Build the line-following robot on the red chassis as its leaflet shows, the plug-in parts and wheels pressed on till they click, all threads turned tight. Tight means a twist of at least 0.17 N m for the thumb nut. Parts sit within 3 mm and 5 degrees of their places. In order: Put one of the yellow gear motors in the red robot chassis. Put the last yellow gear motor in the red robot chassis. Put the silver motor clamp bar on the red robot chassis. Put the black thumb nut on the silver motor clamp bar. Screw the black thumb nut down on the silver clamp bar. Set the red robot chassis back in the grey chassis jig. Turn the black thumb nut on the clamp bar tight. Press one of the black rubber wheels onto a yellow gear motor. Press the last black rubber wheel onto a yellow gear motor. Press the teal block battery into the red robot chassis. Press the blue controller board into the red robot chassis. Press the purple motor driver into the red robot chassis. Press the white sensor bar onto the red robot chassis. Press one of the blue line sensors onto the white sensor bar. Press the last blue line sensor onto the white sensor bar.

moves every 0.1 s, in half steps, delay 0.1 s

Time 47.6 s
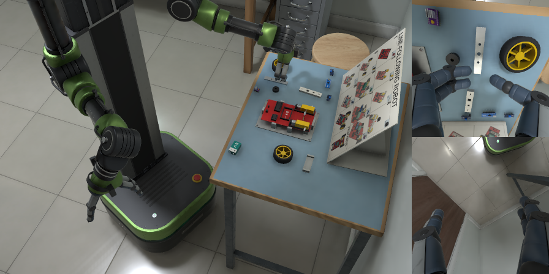C553 R425771396500600500582500558126t500425646i512574647m488574647e392723478 L560805549500600500539500592028t500523629i512478631m488478631e473723554

L500516500
L500528500
L498536499
L497538501
L497538501
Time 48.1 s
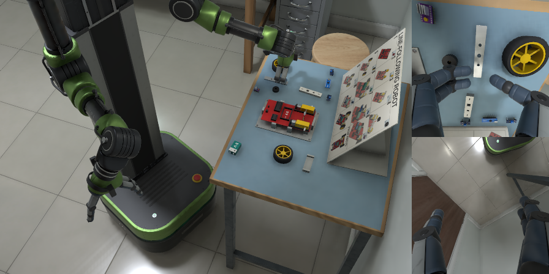C553 R425771396500600500582500558126t500425646i512574647m488574647e392723478 L560810548500600500539500592028t500523629i512478631m488478631e475723553

L497530501
L499522502
hold
hold
L497504501i500498501
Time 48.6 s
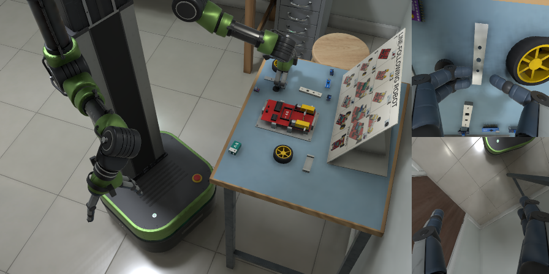C553 R425771396500600500582500558126t500425646i512574647m488574647e392723478 L560815548500600500539500592027t500523629i512480630m488478631e477723553

hold
hold
Li500497502
hold
L496502500i500496502
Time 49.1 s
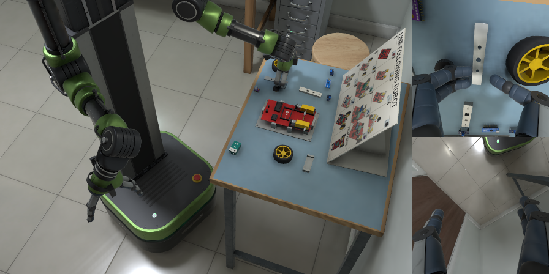C553 R425771396500600500582500558126t500425646i512574647m488574647e392723478 L560815548500600499539501592027t500523629i512480630m488478631e478723553

L496500500
Li500496502
hold
L497502501i500496502
hold
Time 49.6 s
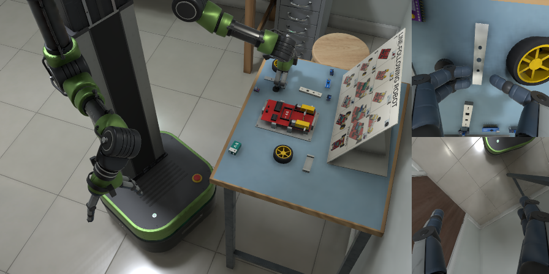C553 R425771396500600500582500558126t500425646i512574647m488574647e392723478 L560815548500600499539501592028t500523629i512479631m488478631e477723553

hold
Lt500495500i500504500m500505500
Li500505500
L497500501t500495500i500505500m500505500
Lt500495500i500504500m500505500
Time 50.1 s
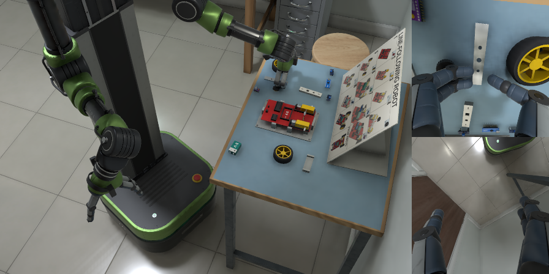C553 R425771396500600500582500558126t500425646i512574647m488574647e392723478 L560815548500600499539500592020t500519629i512483630m488482631e477723553

Lt500495500i500504500m500505500
Lt500495500i500505500m500505500
Lt500495500i500505500m500505500
Lt500495500i500505500m500505500
Lt500497500i500499500m500505500
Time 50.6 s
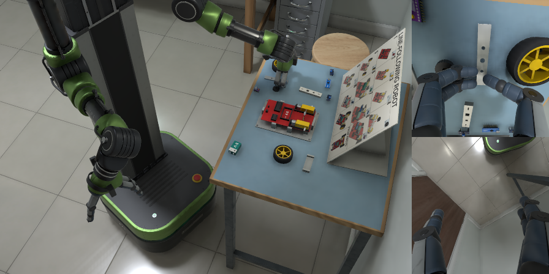C553 R425771396500600500582500558126t500425646i512574647m488574647e392723478 L560815548500600500539500592007t500512630i512488631m488488631e477723553

Lt500499499i500501499m500501499
L499502502t500497497i500503498m500503497
Lt500496497
Lm500504498
L498502499
hold
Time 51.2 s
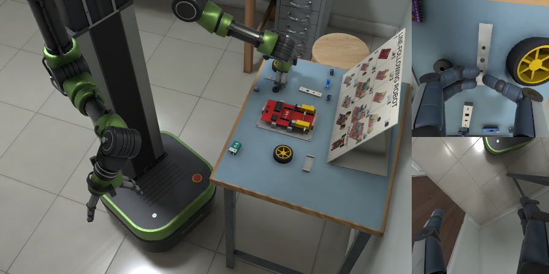C553 R425771396500600500582500558126t500425646i512574647m488574647e392723478 L560815548501600500539500592005t500511629i512491629m488488631e477723553

hold
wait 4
L497484501
L499462497499502502500
L502436483500516500500
L505422464500534500500
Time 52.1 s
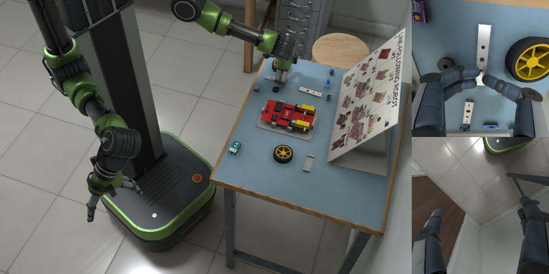C553 R425771396500600500582500558126t500425646i512574647m488574647e392723478 L560812548500600500540500592005t500511629i512491629m488488631e476723553

L508424441500552500500
L511432422500564500500
L513444410500570500500
L515454406500572500500i500501500
L514462408497570501500t500499502i500502501m500502501
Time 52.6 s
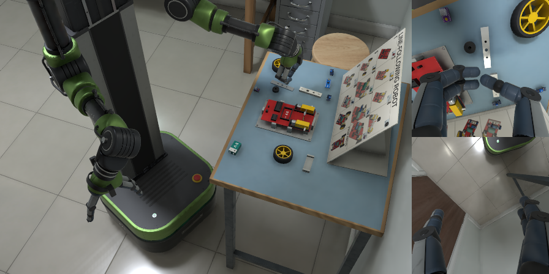C553 R425771396500600500582500558126t500425646i512574647m488574647e392723478 L562798534500600500572500569000t500508628i512491629m488492630e472723554

L511474436497550501500t500498502i500504501m500504501
L504486466t500497502i500504501
Lt500499500i500501500m500501500
Lt500497498i500502499m500502499
Lt500496498i500503499m500503499
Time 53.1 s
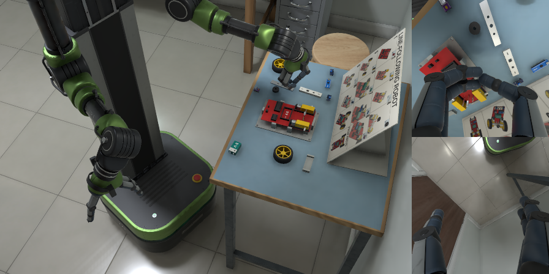C553 R425771396500600500582500558126t500425646i512574647m488574647e392723478 L564794523500600500588501547000t500506629i512494631m488495631e473723554

L499498502498498499500t500497498i500502499m500502499
L498498504493490501500t500504500i500496500m500496500
L499500506486480502500t500513501i500487501m500487501
L497500510476466503500t500517501i500484500m500484500
L497500514470454502500i500487500m500486500
L495498518464444504500t500508500m500492500
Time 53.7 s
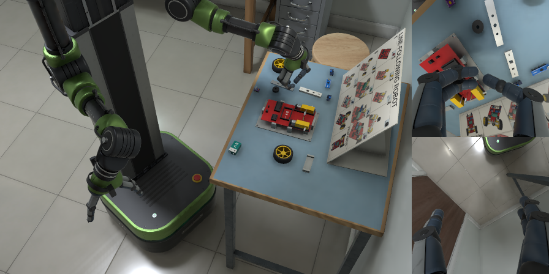C553 R425771396500600500582500558126t500425646i512574647m488574647e392723478 L564794524499600492583505555013t500515629i512486631m488486631e472723554

L496500521461438505500
L496500521460434504500
L496500521461432505500
L494500520463432506500
L494500520465430507500
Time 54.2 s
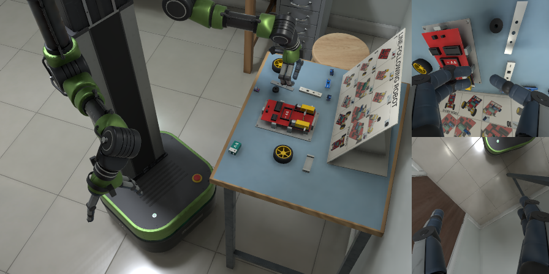C553 R425771396500600500582500558126t500425646i512574647m488574647e392723478 L564794527506594466552526582028t500523629i512478630m488478631e469723555

L493500519467430508500
L493502519467428508500
L494502517469428509500
L494502517469428511500
L494500515473428513500
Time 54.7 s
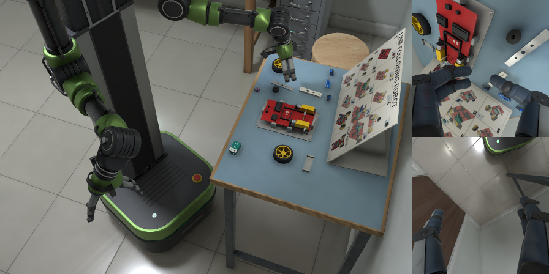C553 R425771396500600500582500558126t500425646i512574647m488574647e392723478 L563794530524584451505549587028t500523629i512478630m488478631e465723555

L494502517475428514500
L494502515477426515500
L493502514477426515500
L493502514478426516500
L493502514479426519500
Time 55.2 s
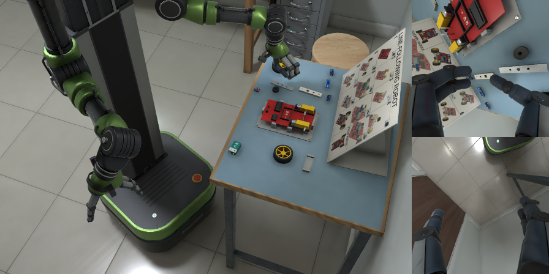C553 R425771396500600500582500558126t500425646i512574647m488574647e392723478 L563795533542578454458562566028t500523629i512478630m488478631e462723555

L495502513481426519500
L495502513482426522500
L495504513485428524500
L497504514484428526500
L497502514486428527500
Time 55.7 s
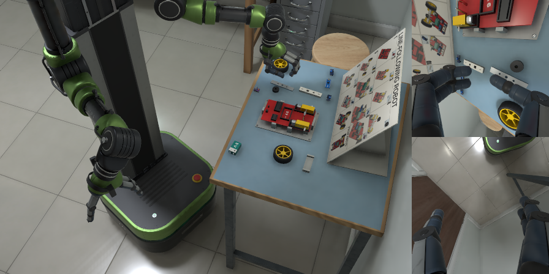C553 R425771396500600500582500558126t500425646i512574647m488574647e392723478 L562795536552579469424560525028t500523629i512478630m488478631e462723555

L498502513487428529500
L498502513489428530500
L498504513490430533500
L498506513491430536500
L498508513492432538500
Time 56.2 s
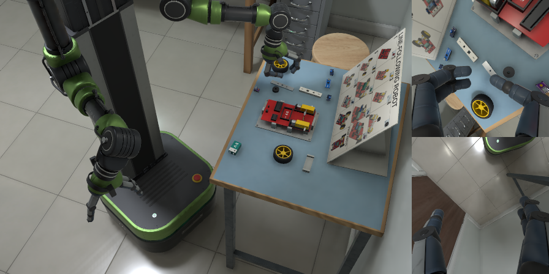C553 R425771396500600500582500558126t500425646i512574647m488574647e392723478 L562796539546588488413542476028t500523629i512478630m488478631e467723554

L500508513492432538500
L500510513492434541500
L500512513494434542500
L501514512494438542500
L502516510495446540500
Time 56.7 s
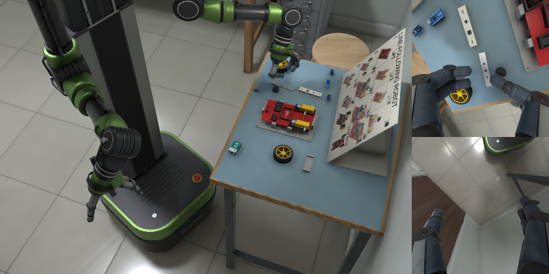C553 R425771396500600500582500558126t500425646i512574647m488574647e392723478 L561799542522597499427516434028t500523629i512478630m488478631e477723554

L501518507496456534500
L500524504497472523500
L499526502
L499520502500494504500
L497510501
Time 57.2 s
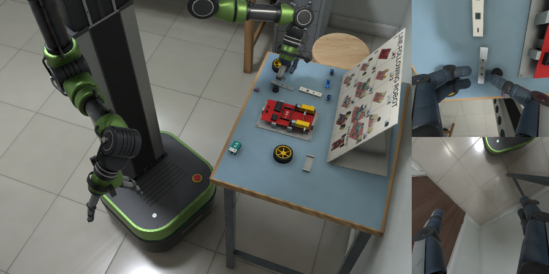C553 R425771396500600500582500558126t500425646i512574647m488574647e392723478 L561803543500600500448500415028t500523629i512478630m488478631e488722555

hold
hold
L498506499
L498516499
L496528498
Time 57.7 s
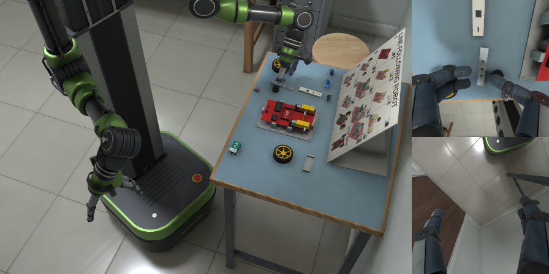C553 R425771396500600500582500558126t500425646i512574647m488574647e392723478 L561805543500600500448500414028t500523629i512478630m488478631e488722555

L496538498
L496540500
L497538501
L497530501
L497522501
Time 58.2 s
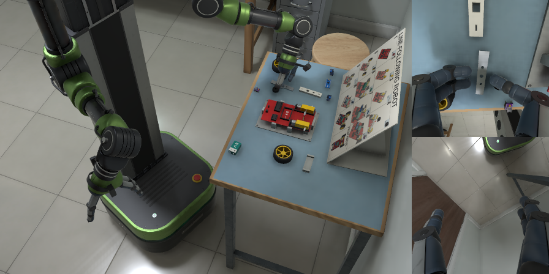C553 R425771396500600500582500558126t500425646i512574647m488574647e392723478 L561813543500600500448500414028t500523629i512478630m488478631e491721555

L500512500
hold
hold
L497500501
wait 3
L497500501
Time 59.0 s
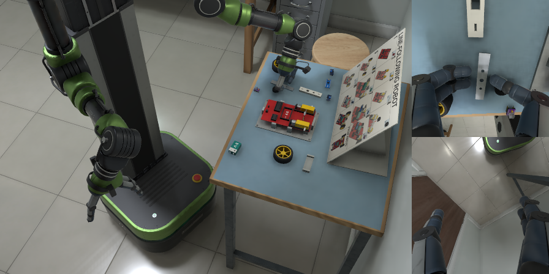C553 R425771396500600500582500558126t500425646i512574647m488574647e392723478 L561816543500600500448500414028t500523629i512478630m488478631e493721555

hold
L497502501
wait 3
Lt500495500i500505500m500505500
hold
Lt500495500m500505500
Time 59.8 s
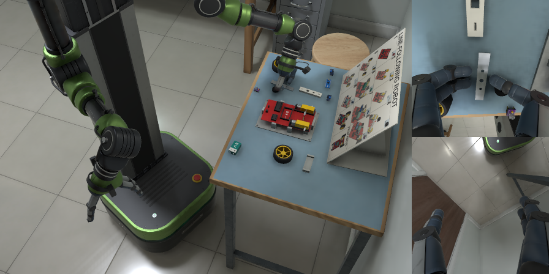C553 R425771396500600500582500558126t500425646i512574647m488574647e392723478 L560816543500600500448500414024t500521629i512480630m488480631e493721555

Lt500495500i500505500m500505500
Lt500495500i500505500m500505500
Lt500495500i500505500m500505500
Lt500500501i500505500m500505500
Lt500501500i500499500m500502500
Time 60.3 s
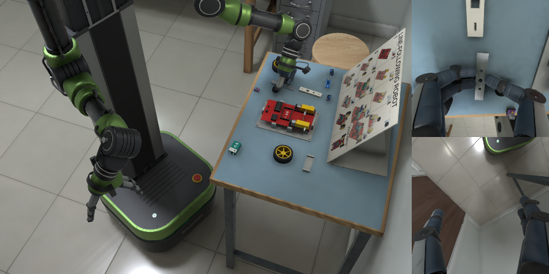C553 R425771396500600500582500558126t500425646i512574647m488574647e392723478 L560816543500600500448500414011t500514629i512487631m488487631e493721555

Lt500498499i500501499m500501499
L498502499t500495497m500501498
Li500502499
Lt500497499m500502499
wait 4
L499482502
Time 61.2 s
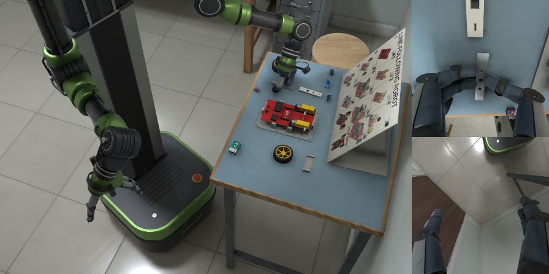C553 R425771396500600500582500558126t500425646i512574647m488574647e392723478 L561816543500600500448500414008t500512628i512487630m488488630e493721555

L499464502499502497500
L498452499497512487500t500498499m500502499
L497450496497526476500i500502500
L496456491495540466500
L497462487494548459500
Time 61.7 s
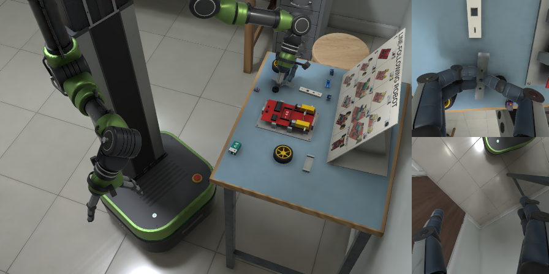C553 R425771396500600500582500558126t500425646i512574647m488574647e392723478 L561810542506600499443502418007t500512628i512488630m488488630e487722555

L498468481493554456500
L499472479494556454500i500502499
L502476479494558454500
L502478479496558455500
L502480479498558456500
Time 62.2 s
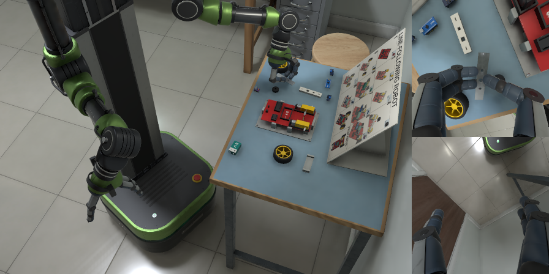C553 R425771396500600500582500558126t500425646i512574647m488574647e392723478 L562803538534593488420521443007t500512628i512488631m488488630e474723554

L502482479497560458500
L504484479499560459500
L504486479499562459500
L504486479500562460500
L504486479502562461500
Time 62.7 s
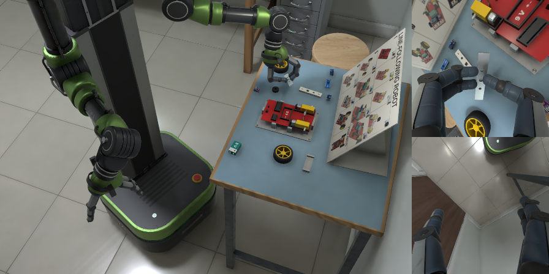C553 R425771396500600500582500558126t500425646i512574647m488574647e392723478 L563799533551580468414547480007t500512628i512488631m488488630e467723554

L504486479502562461500
L506488480503562463500
L506488480505564464500
L506488480505564464500
L507488479507564465500
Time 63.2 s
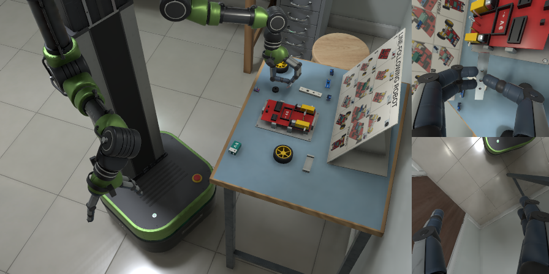C553 R425771396500600500582500558126t500425646i512574647m488574647e392723478 L564796528551566445430569518007t500512628i512488631m488488630e466723554

L507490479507564465500
L507490479508564466500
L506490480508560466500
L505492487507544477500
hold
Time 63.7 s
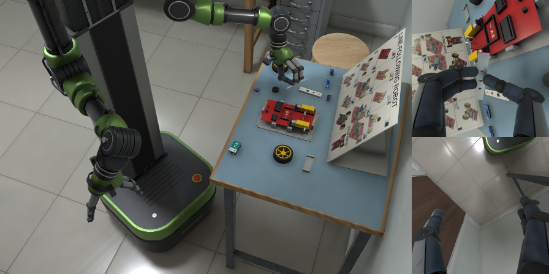C553 R425771396500600500582500558126t500425646i512574647m488574647e392723478 L566794523537558428464581547007t500512628i512488631m488488630e469723554

hold
hold
hold
L501494494504520488500
L506492485507542479500
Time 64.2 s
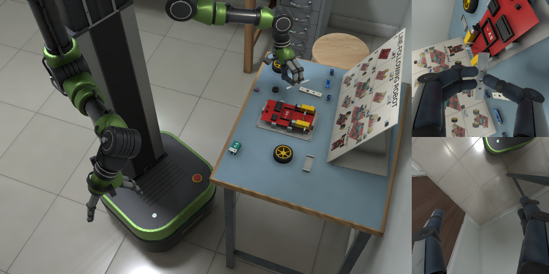C553 R425771396500600500582500558126t500425646i512574647m488574647e392723478 L566794522532558425473581552007t500512628i512488631m488488630e470723554

L508490480511558470500
L509490478514562469500t500497498m500501500
L509490478515564467500
L508490475516564468500
L508490475516564468500
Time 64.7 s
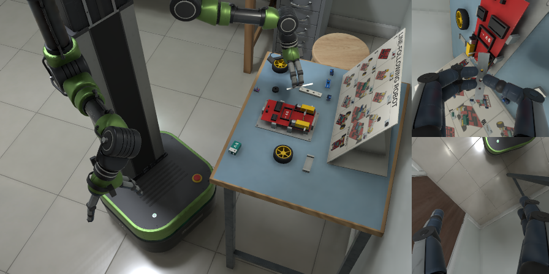C553 R425771396500600500582500558126t500425646i512574647m488574647e392723478 L568792518514560421509578561007t500512628i512488631m488488630e474723554

L508490475518564469500
L508490475520564470500
L509490473520562470500
L507492474522562471500
L507492472523562469500
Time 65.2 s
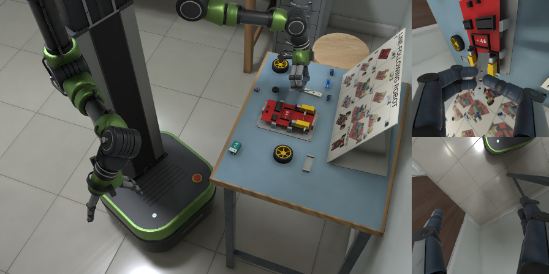C553 R425771396500600500582500558126t500425646i512574647m488574647e392723478 L569791513493570428554563556007t500512628i512488631m488488631e480723553

L507492472523562469500
L506492471523562469500
L507494470524562470500
L507494470527560469500
L507496470527560469500
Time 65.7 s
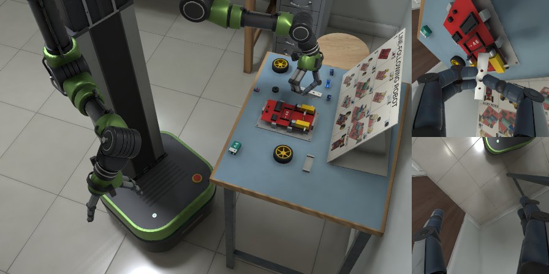C553 R425771396500600500582500558126t500425646i512574647m488574647e392723478 L571790507481583448586540533007t500512628i512488631m488488631e483723551

L504498471527560469500
L504500471527558469500
L504502471530558468500
L503508472531558466500
L502512474530556468500
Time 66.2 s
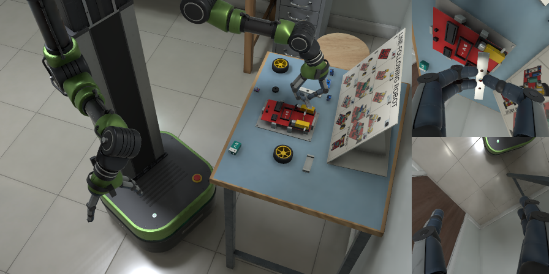C553 R425771396500600500582500558126t500425646i512574647m488574647e392723478 L572790501484596475599516498007t500512628i512488631m488488631e485722549

L501516480528550472500
L500520487524540476500
L499526493515526483500
L499532497509514491500
L498524499
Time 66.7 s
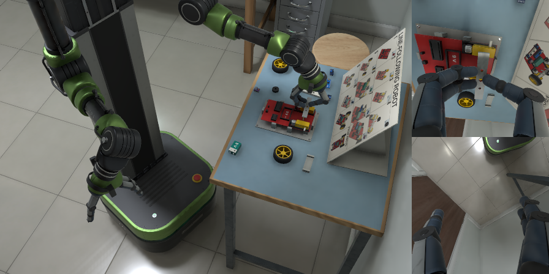C553 R425771396500600500582500558126t500425646i512574647m488574647e392723478 L573794498498600498594501466007t500512628i512488631m488488631e484722547

L499514502501502498500
hold
hold
hold
hold
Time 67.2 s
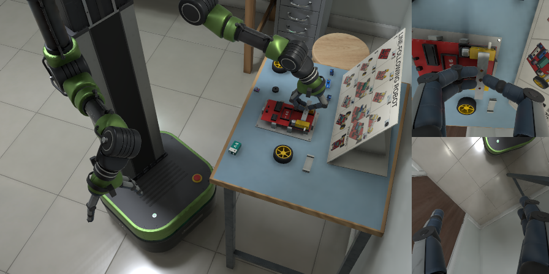C553 R425771396500600500582500558126t500425646i512574647m488574647e392723478 L573798498500600499593500464007t500512628i512488631m488488631e484722547

L496500500
L491502500
hold
hold
L496498503
L496498503499498502500
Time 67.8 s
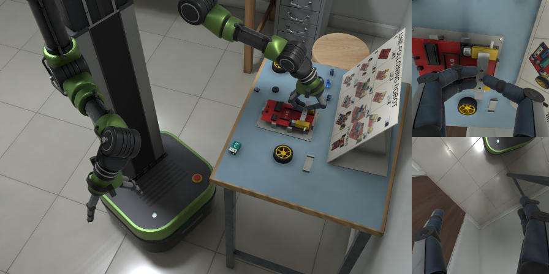C553 R425771396500600500582500558126t500425646i512574647m488574647e392723478 L572798498500600499593500464007t500512628i512488631m488488631e483722547

L499498502
hold
L499498502500500500500
L499500502
L499502502
L499504502501500498500
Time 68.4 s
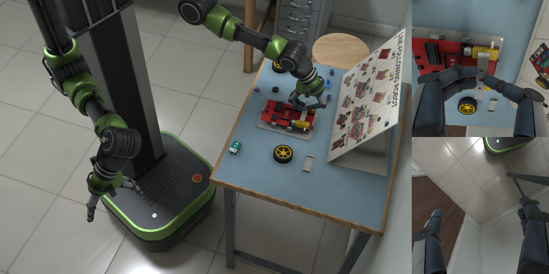C553 R425771396500600500582500558126t500425646i512574647m488574647e392723478 L572798498499600499593500464007t500512628i512488631m488488631e484722547

L499504502t500498500i500503498m500502500
L499506502
L500510500
L500510500
L500512500t500497498m500502499
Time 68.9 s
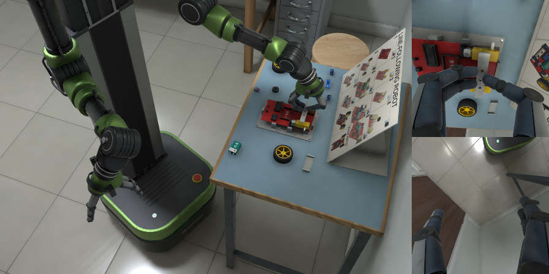C553 R425771396500600500582500558126t500425646i512574647m488574647e392723478 L572799498500600500593500464007t500512629i512488630m488488631e484722547

L497512501
L499512502
L499510502
L499510502
hold
